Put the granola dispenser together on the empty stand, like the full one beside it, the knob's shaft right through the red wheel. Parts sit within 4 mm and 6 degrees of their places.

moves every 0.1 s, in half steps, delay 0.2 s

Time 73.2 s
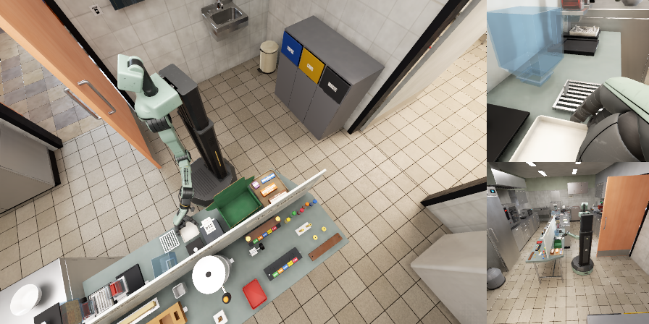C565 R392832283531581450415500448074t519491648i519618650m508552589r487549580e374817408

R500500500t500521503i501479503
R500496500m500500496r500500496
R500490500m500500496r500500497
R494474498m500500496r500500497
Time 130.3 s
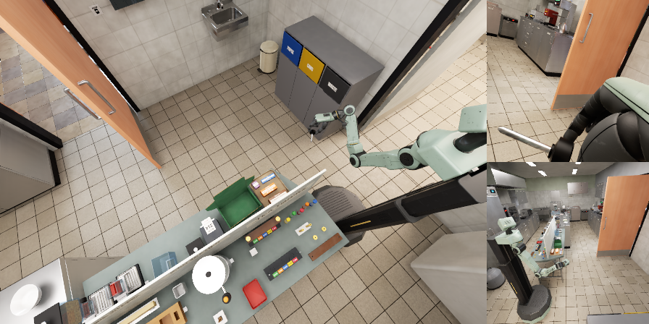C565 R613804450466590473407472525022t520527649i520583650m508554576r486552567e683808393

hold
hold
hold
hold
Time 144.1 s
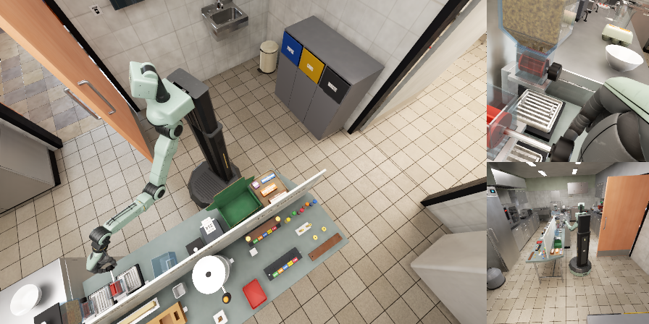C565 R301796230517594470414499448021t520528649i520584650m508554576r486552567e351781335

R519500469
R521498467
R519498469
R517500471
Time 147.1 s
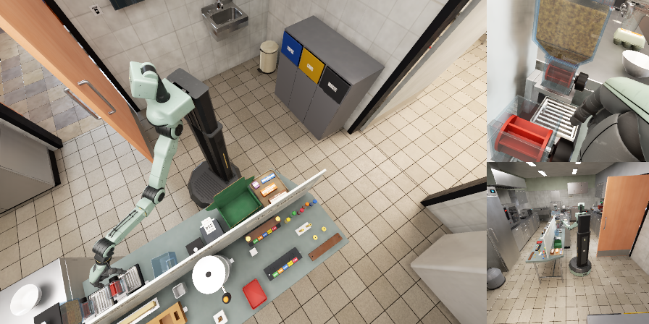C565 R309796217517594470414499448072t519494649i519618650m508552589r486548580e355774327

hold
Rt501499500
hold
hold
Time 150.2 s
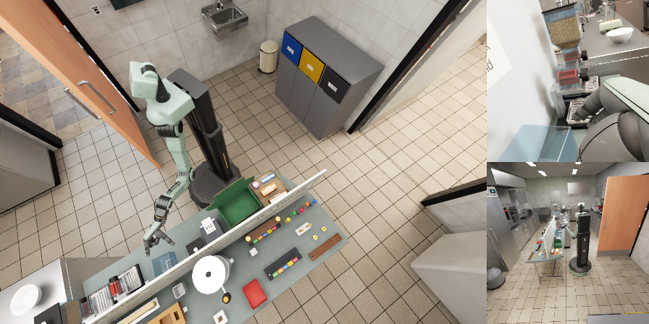C565 R371788254530565430408499461083t520487647i519625648m508552589r486548580e386812372

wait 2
Ri502500500m499501508r500499503
Ri505500501m498510532r500497519
Ri507500501m497540554r498521553
Rm498568550r497560562
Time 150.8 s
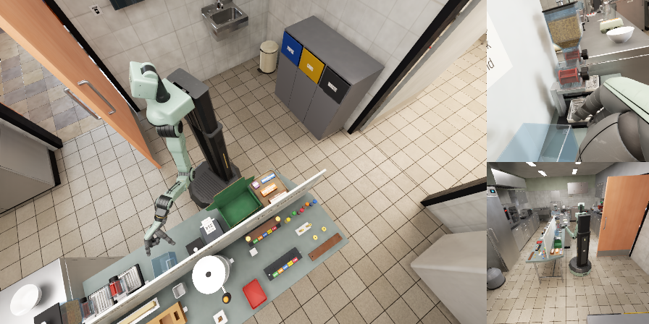C565 R372788254530565430408500460082t520487647i520625648m508552594r486548581e386813372

Ri503500500m499562527r498577543
Rm500533506r500551515
Rm500514500r500523499
Rr500511498
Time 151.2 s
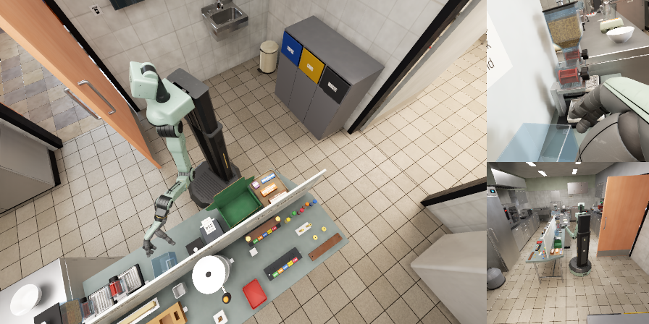C565 R372788254530565430408500460115t520487648i527625649m505618650r484610647e386813372

R500500498m500504500
R496502490
R491506478r500501500
R485510463500500498500
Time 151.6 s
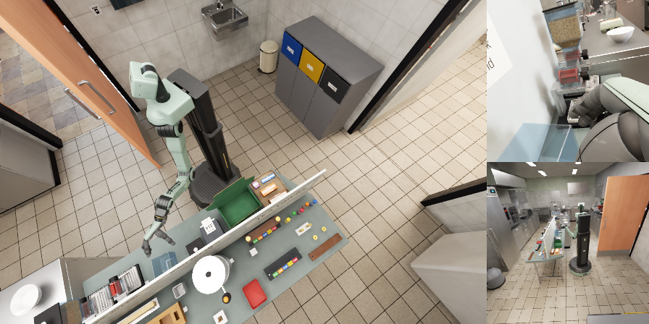C565 R372788253530565430408499460115t520487647i527625649m505626650r484626645e386812372

R486514453
R494518454
R502524460
R509526466
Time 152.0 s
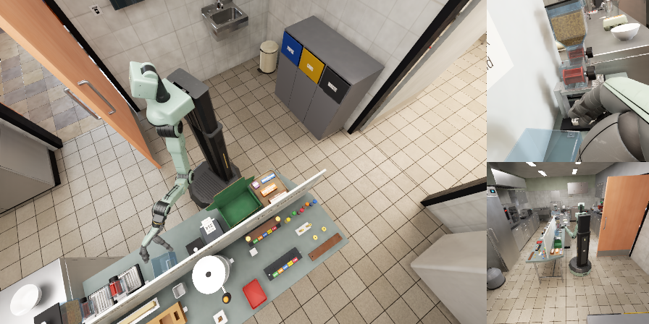C565 R369791245531565430408501460115t520487648i527625649m505625650r484626645e385811368

R511524472
R511520476
R509518480
R507516482
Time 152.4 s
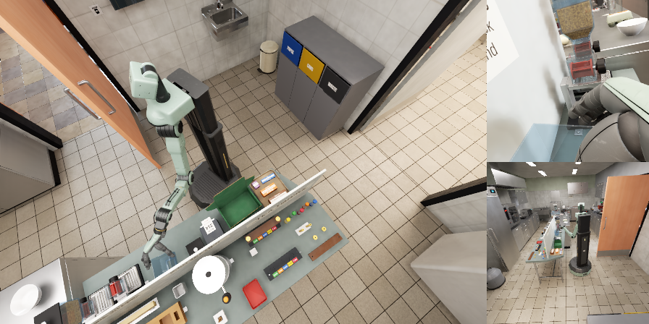C565 R371796238531565430408500460115t520487647i527625649m505625650r484626645e386810365

R507514484
R506510488
R504506494
R500502498
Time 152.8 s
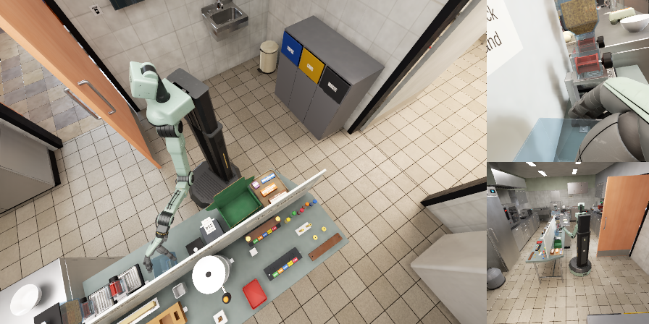C565 R372800234531564430408500460115t520487647i527625649m505625650r484626645e386809363

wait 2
Rt500501500i500497501r500499500
Rt500504501i500492501m500496500r500495500
Rt500507501i500489501m500493500r500492500
Rt499509501i500489500m500490500r500490500
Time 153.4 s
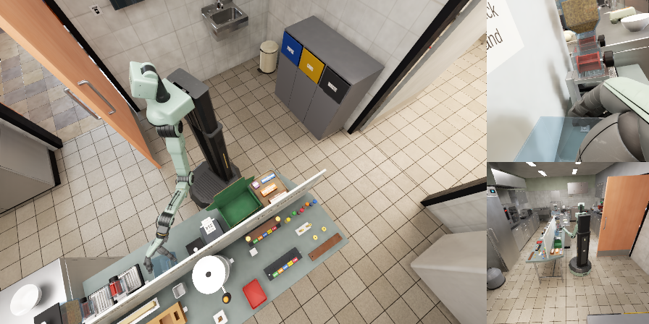C565 R373800233531564430408500460115t520488648i527624649m505625650r484626645e386809363

Rt499511500i500495500m500489500r500490500
Rt499506500i500499500m500495500r500495500
Rt500509502i500494501m500501500r500496500
Rt501518503i500487502m500499500
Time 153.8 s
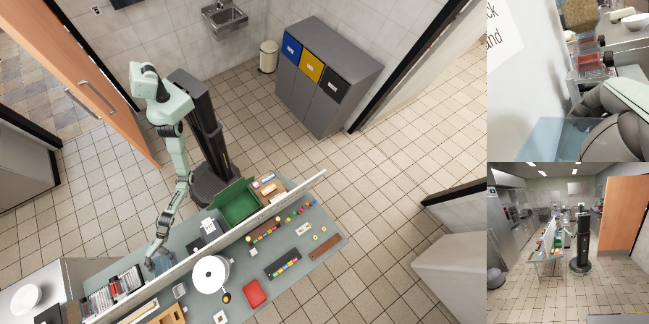C565 R373800233531564430408500460098t519497648i527614650m505614650r484614645e386809363

Rt501525502i500484501m500496500r500496501
R500498500i500484501r500495501
R500492500t500524501i500481501m500493500
R498476500r500495500
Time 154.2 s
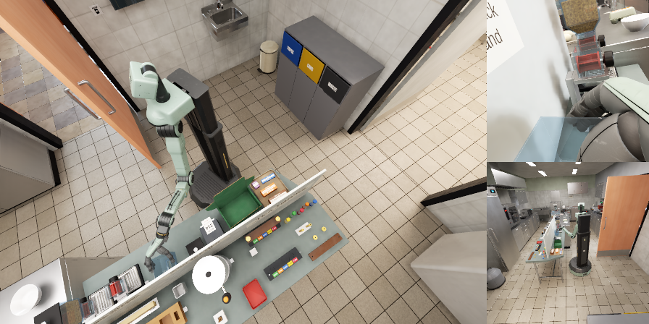C565 R373800233531564430408500460095t520500649i527614650m505615650r484615645e386809363

R494458500
R474438499500498500500t501524501
R452424498500494500500
R430418499500494500500
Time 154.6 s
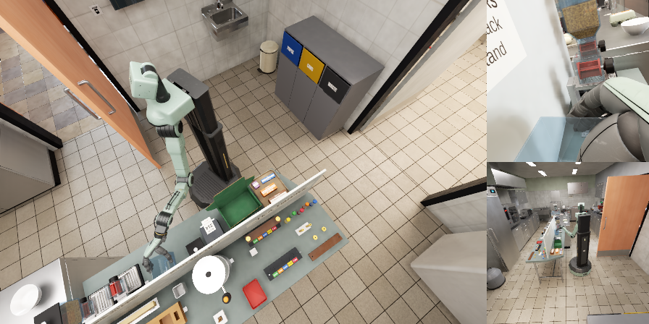C565 R372794233531564430408500460095t520500649i527613650m505615650r484614645e386808361

R412420501500494498500
R404420500500494500500
R402420500500496500500
R402420502500496500500
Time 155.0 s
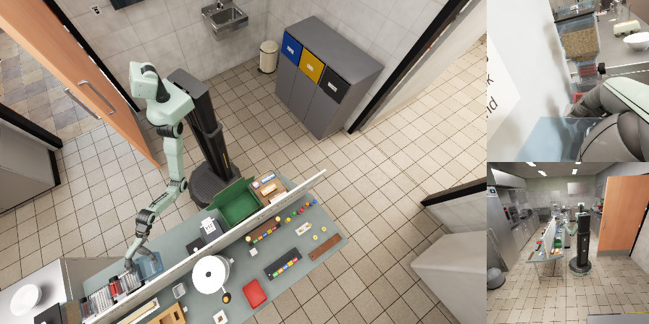C565 R355777233535564432410501456095t520500649i527614650m505615650r484614645e378802351

R402422504500496502500
R402424502500496502500
R402424502500496500500
R410430500500494500500
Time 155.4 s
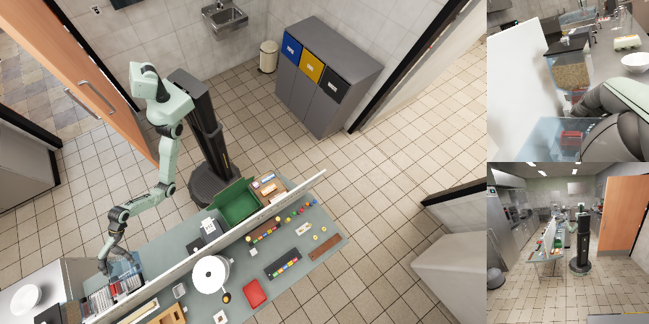C565 R334760233537565433412501452095t520500649i527613650m505615650r484614645e363792341

R420440495498494502500
R443460484498496502500
R469484475498498500500
R491500472498498500500
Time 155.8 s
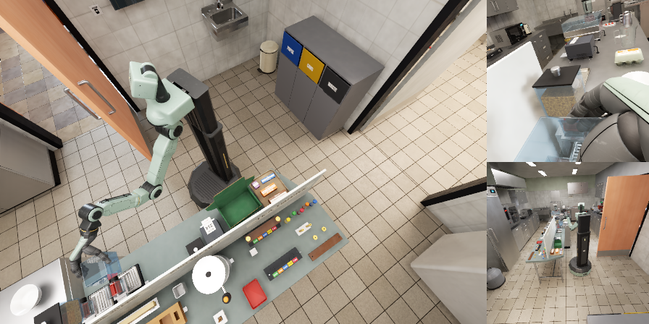C565 R315746232540565435414500448095t520500649i527614650m505615650r484614645e347779335

R501504476
R502504488
hold
hold
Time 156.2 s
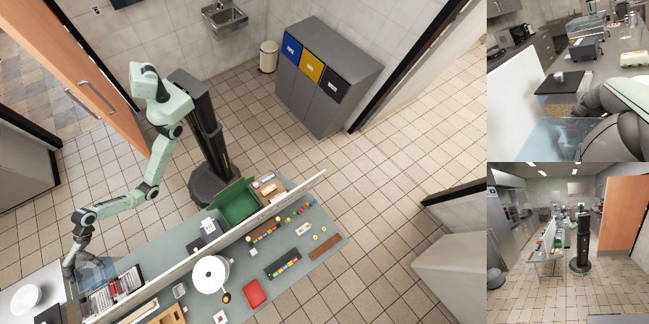C565 R313746227541564435415500447095t520500649i527614650m505615650r484614645e345775333

hold
R502500490
R503502480
R505502466
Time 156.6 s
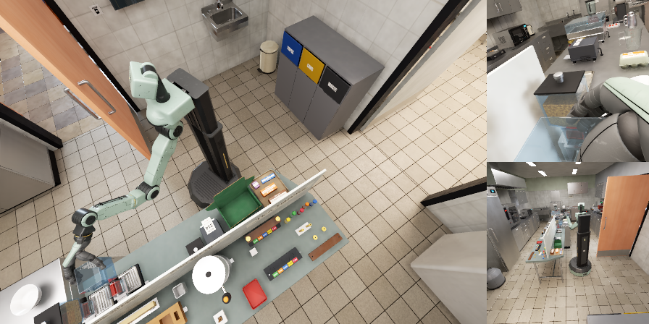C565 R313746227541564435415500447095t520500649i527614650m505615650r484614645e345775333

R506502454
R508502448500502500500
R506504446
R506502448
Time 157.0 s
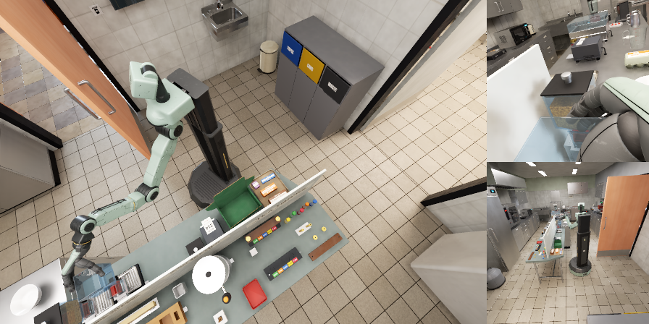C565 R314747218541564435415500447095t520500649i527614650m505615650r484614645e346772330

R506504456
R503506470
R503510482
R500510492t500523501r501494501
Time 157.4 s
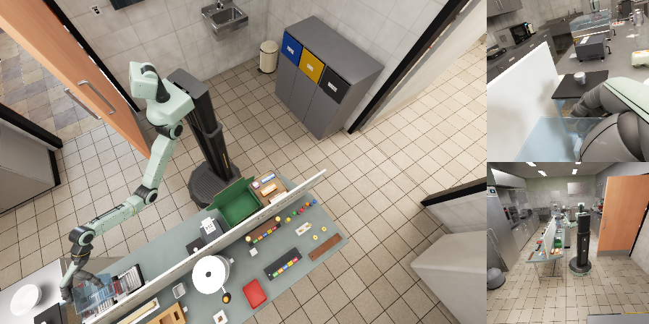C565 R315748208541564435415501447095t520500649i527614650m505615650r484614645e348766325

R500512500
R500514502
R500512502r500495500
R500512500
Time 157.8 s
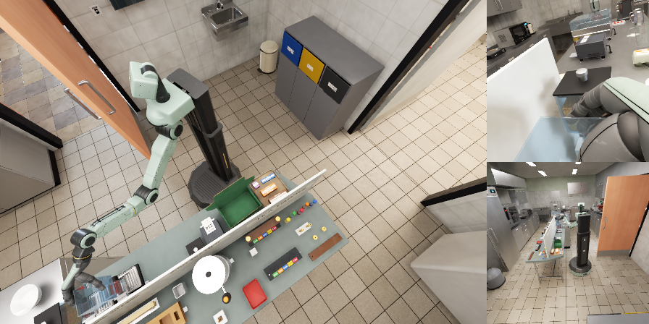C565 R316751206540564435415500448095t520500649i527613650m505614650r484614646e349766325

R500512500
R500508502
R500504502
hold
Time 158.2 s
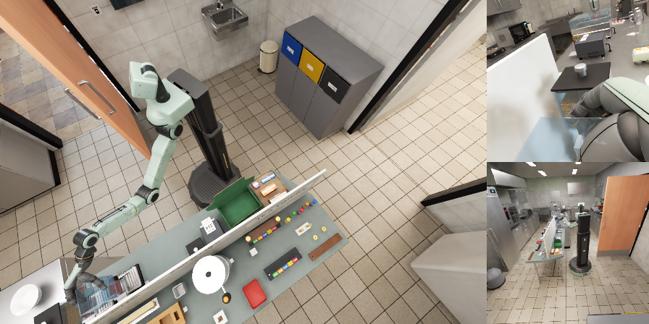C565 R316754206540564435415500448095t520500649i527613650m505614650r484614645e349768325

hold
Rt500518501i499486501m500496500r501496500
Rt500506501i500495501m500499500r500499500
Rt500499500i500501500m500501500r500501500
hold
Ri500501500m500501500r500501500
Rt499500500m500501500r500501500
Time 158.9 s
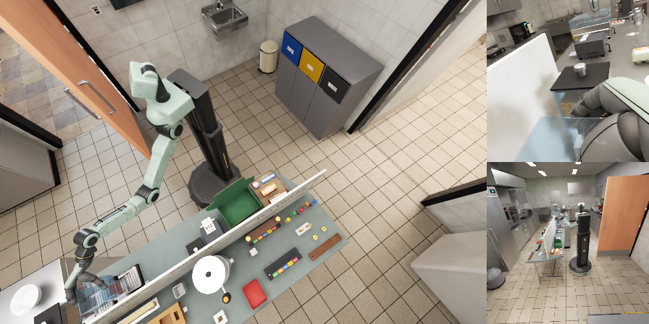C565 R315754206540564435415500448099t521497649i527615650m505616650r484615645e349768326

Rt499498500i500503500m500503500r500503500
Rt499493499i500506500m500507500r500509500
Rt499489498i500509499m500508500
Ri500505500r500506500
Rt500497500i500502500
hold
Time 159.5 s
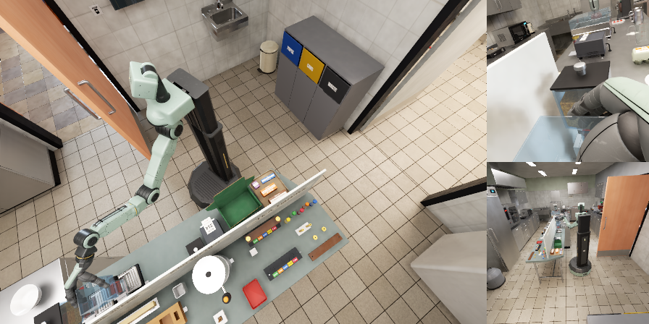C565 R315754206540564435415500448115t519488648i527624649m505623650r484624645e349768326

hold
hold
R500498502
R498494504t500501501
R494490508
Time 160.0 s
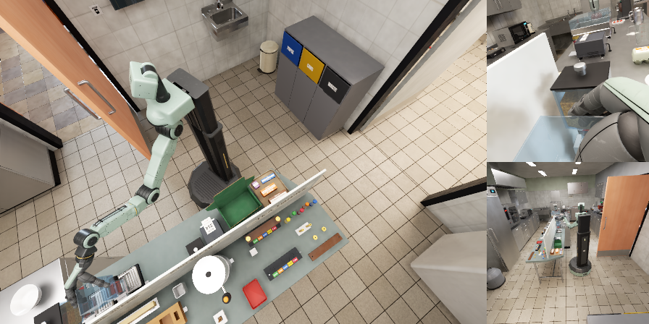C565 R316754206540564435415500448115t519487647i527624649m505625650r484625645e349768326

R489480518
R483472529t500499500
R479466535
R479466535
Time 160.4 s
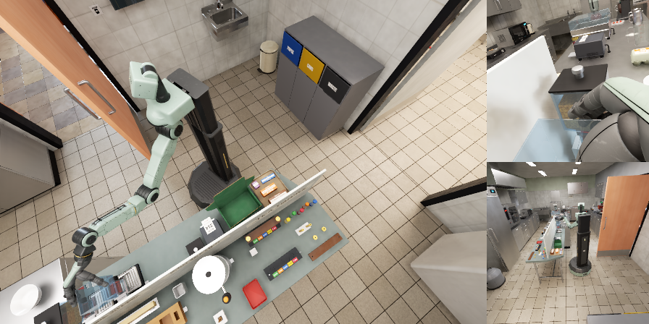C565 R314752208540564435415500448115t520489648i527624649m505625650r484625645e348768326

R485474527
R489484518
R494492508
hold
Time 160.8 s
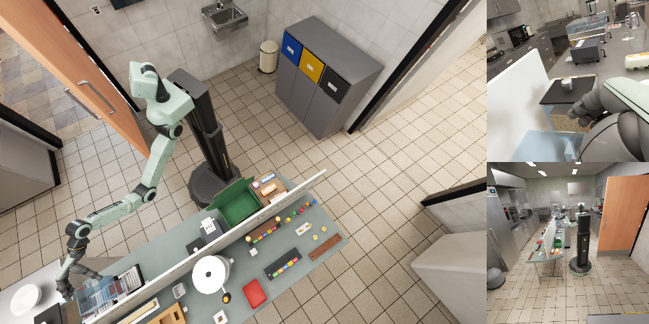C565 R310745215540564434415500448115t520488648i527624649m505625650r484625645e345768327

hold
hold
Ri499500500m500492500r500498500
Ri497500500m500465493r499477500
Rt500499500i494501499m501438470r501440483
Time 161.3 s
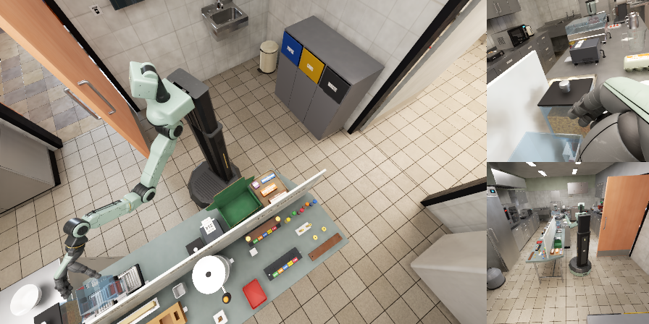C565 R309744216540564435415500448115t520488648i527624649m505625650r484625645e344767328

Ri494501499m502442450r502430454
Rm504464449r503450439
Rm503488469r501481452
Rm501497488r501497478
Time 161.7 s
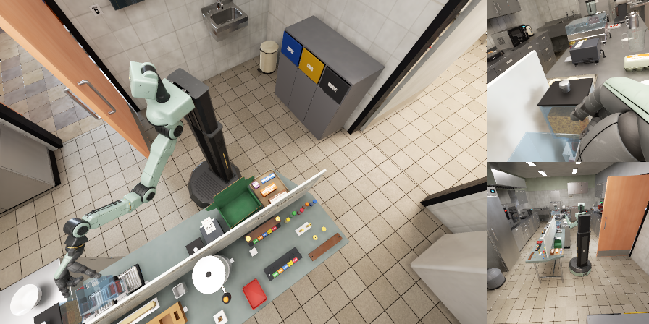C565 R309744216540564435415500448085t520487648i521624649m507559611r485557615e344767328

Rm500499496r500500493
hold
hold
R510496506498498502500t500507501i499497501
R523492515494496506500t500511501i499494501
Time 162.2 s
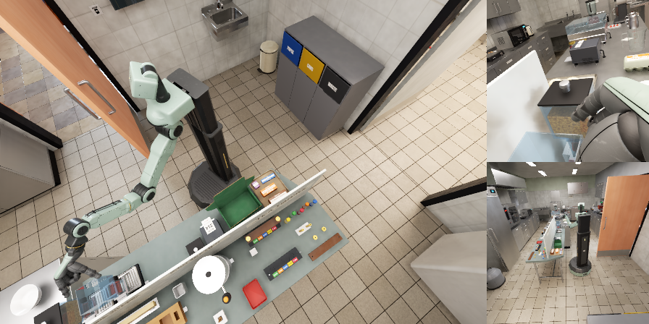C565 R309744216540564435415500448082t520487647i520624649m508552590r486548580e344767328

R549490530490492512500t500513501i500491501
R572490543485486513500t500511500i500490500
R590498554485482513500t500511500i500490500
R600510558485482513500t500511500i500490500
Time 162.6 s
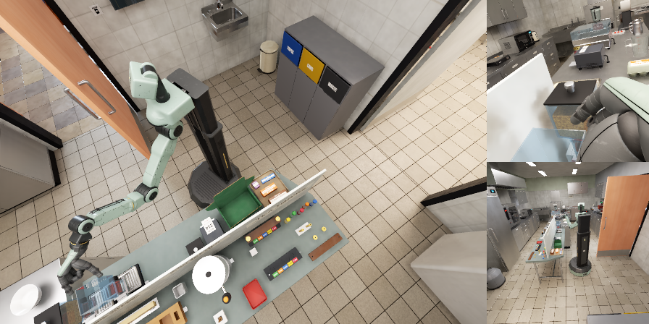C565 R315743220539563433417494445068t520497649i519617650m508552590r486548580e346772330

R600528558490482510500t500511500i500489500
R596546556494482506500t500511500i500489500
R588562552500482502500t500510500i500489500
R580576547504484498500t500509500i500489500
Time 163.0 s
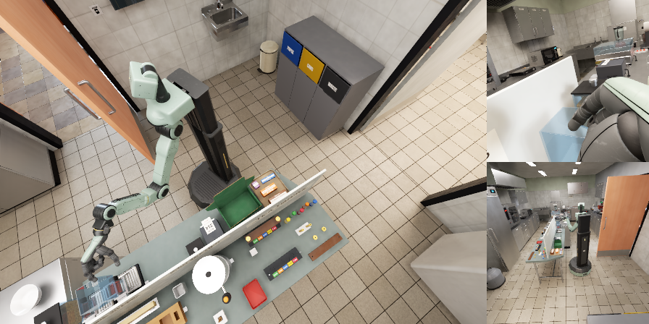C565 R335745232541560432425480437048t520511649i520604650m508552590r486548580e356788339

R576586543506486494500t500504500i500494500m500500499r500500499
R572590543508486494500t500498500i500499500m500501500
R570592541510486494500t500499500i500498500
R568592541510488492500t500502500i500496500
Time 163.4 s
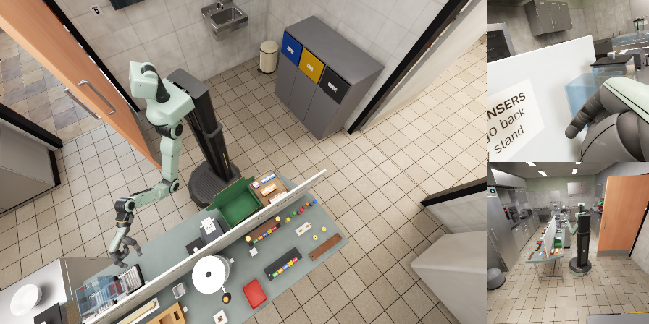C565 R354760243548561437432481429031t520521649i520591650m508552589r486548580e366801352

R566592541510488492500t500513498i501486498m500500497r500500498
R568592541510488494500t500502500i499500500m500499500r500500501
R566592541510490494500i499503500m500500501
R566592541510490492500m500500502
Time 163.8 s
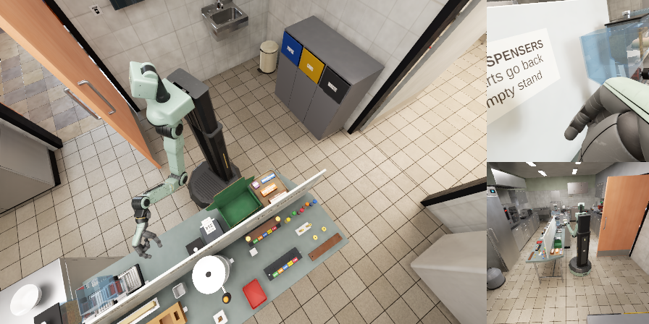C565 R369781252556563446438489422027t520523649i520587650m508553589r486548579e375810367

R566592541512490492500
R562588541512490494500
R557578536510490496500
R547566530508492496500
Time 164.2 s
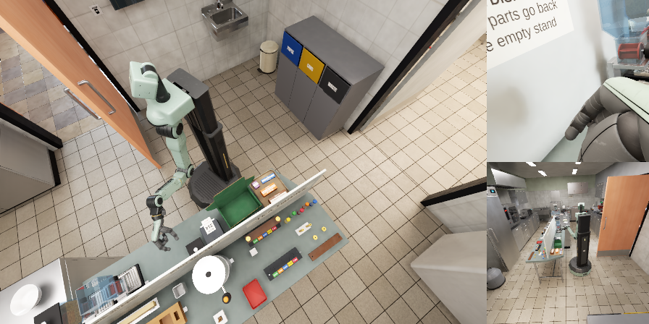C565 R384801262563564456443498418029t520522649i519589650m508553590r486548580e383815383

R531544519506496496500
R516524511
R506510504500498498500
hold
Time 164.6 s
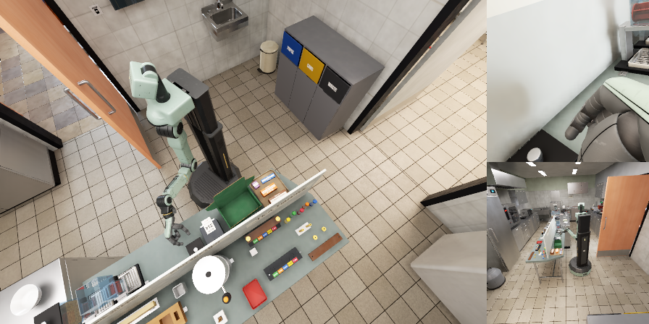C565 R395815269567564463448505415030t520522649i519590650m508553590r486548580e386817393

hold
hold
R506504490
R513512478
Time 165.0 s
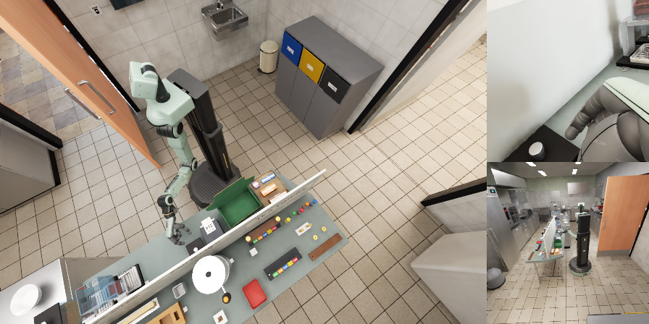C565 R395817269568564463449506414030t520522649i519590650m508553590r486548580e387817394

R524524461502500502500
R532534449
R536534449
R534534457
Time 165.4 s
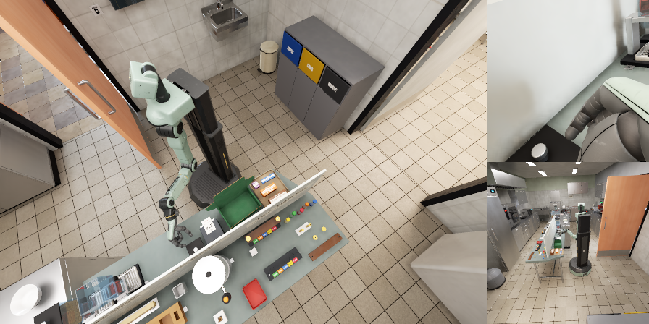C565 R398820264567564464449506414030t520522649i519590650m508553590r486548580e387817391

R529528471
R523524483
R516516491
R510510494
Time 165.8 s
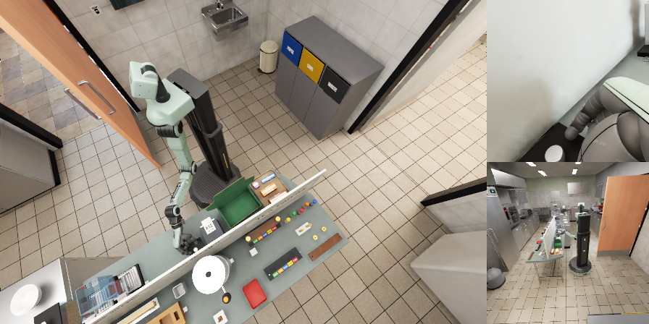C565 R406827255567565464449506414030t520522649i519590650m508553590r486548580e387816385

hold
hold
hold
Rt500505500i500497500
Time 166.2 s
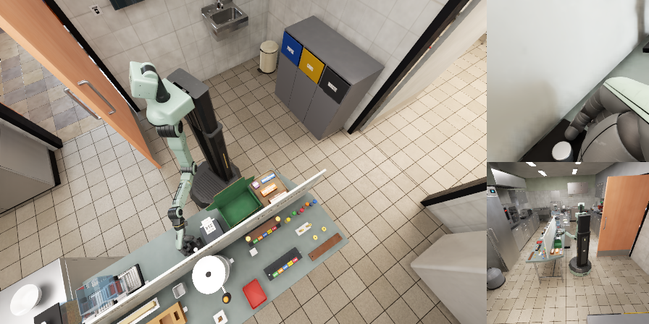C565 R408829254567565464449506414029t520522649i519589650m508553590r486548580e388816385

Rt500506500i500495500
hold
Rt499505500i500495500
Rt500504500i501495500
Rt500504500i501495500
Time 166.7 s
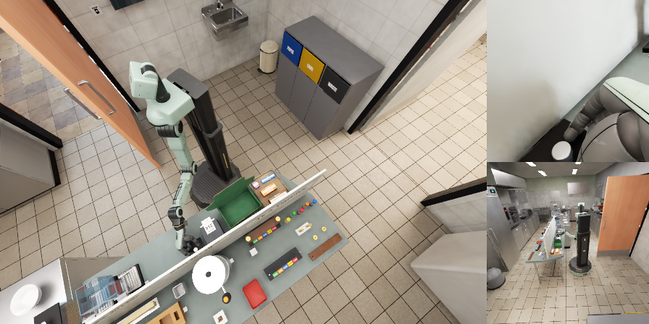C565 R408829254567565464449506414023t520527649i520586650m508552590r486548580e388816385

Rt500504500i500495500
Rt500504500i500495500
Rt500504500i500495500
Rt500504500i501495500
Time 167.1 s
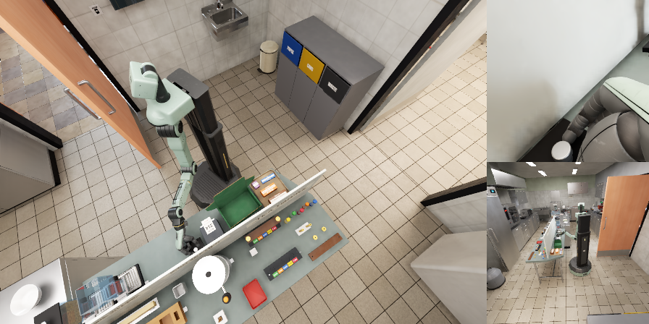C565 R408829254567565464449506414015t520532649i521580650m508552590r486548580e388816385

Rt500505500i500497500
Rt500503499i500497499r500500499
Rt500506498i501493498m500500497r500500497
Rt501509497i502489497m500499496r500500496
R500498500
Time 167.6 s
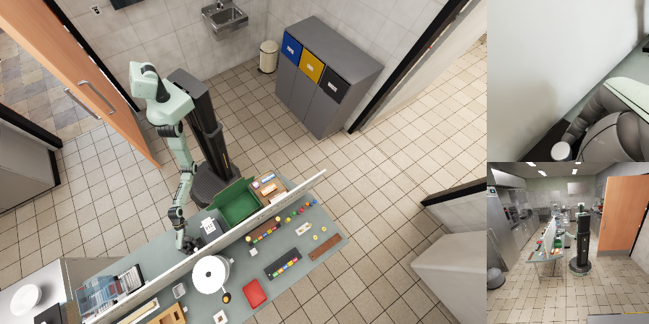C565 R408829254567565464449506414010t520536649i521577651m508552590r486548580e388816385

R500492500t501510497m500500496r500500496
R500480500m500500496
R496464500m500500496r500500497
R486446501500500502500i501490497m500500496r500501497
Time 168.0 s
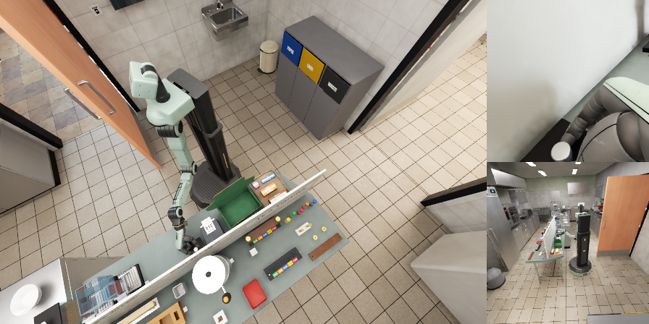C565 R408829254567565464449506414009t519536648i521576650m508552585r486548576e388816385

R470426503
R454414500500500502500m500500496r500501497
R438406494500500502500
R430406487500500502500m500501497r500501497
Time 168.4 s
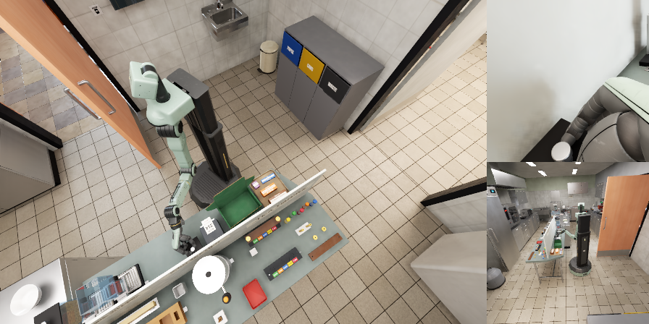C565 R405817254566565464448505415009t519536648i521575650m508552580r486549572e387815381

R427406483
R427406479498500500500
R427408477t502510498m500501499r500501499
R427408475496500500500
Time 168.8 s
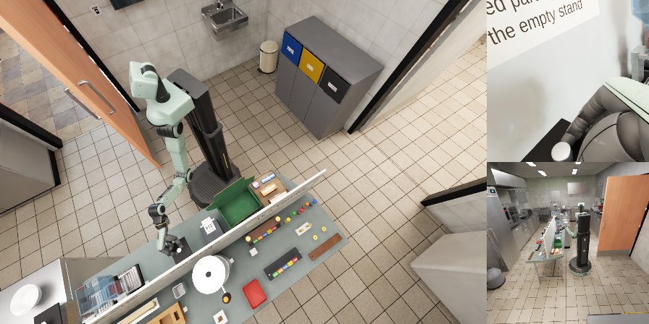C565 R390797252566566463448504415009t519536648i521575650m508553577r486550569e381811369

R425408473
R425410473498500502500
R425410475496500502500
R425412475
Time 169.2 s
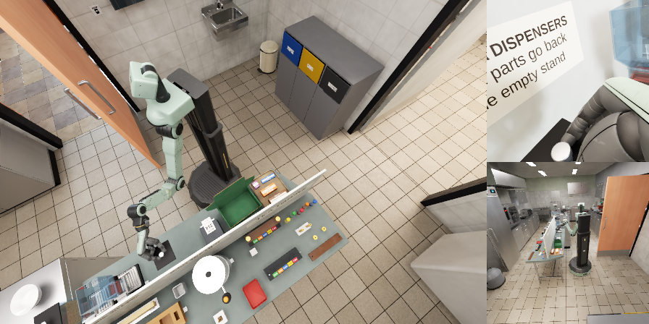C565 R374777246566565462448503415010t519536648i521575650m508554576r486551568e371802353

R423412473496500500500
R423414473494500502500
R421418471494500502500
R415422469496500502500
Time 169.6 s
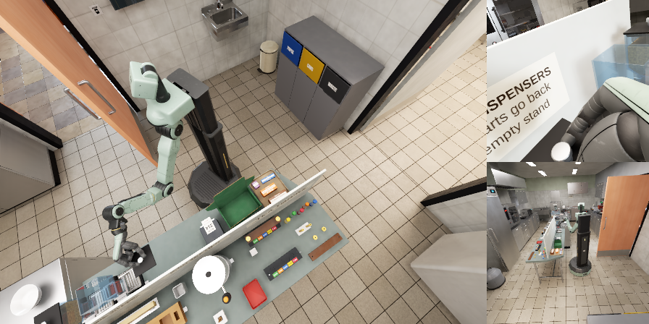C565 R358758240566564461448500414010t519536648i521575650m508554576r486551568e358789340

R411430464496500502500
R405442460
R402456456500504500500
R406470454
